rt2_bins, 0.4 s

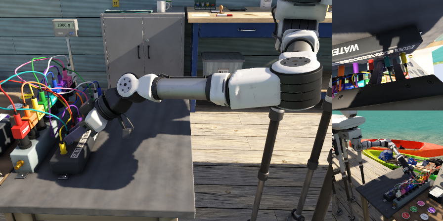R 913 1 68, 74 -26 -62, 33 94 0, 28. Base. Camera 862 699 479, -26 -85 -46, -95 30 -1

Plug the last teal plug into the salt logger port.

0 81 145 165 128 128 128 191 128 128 128
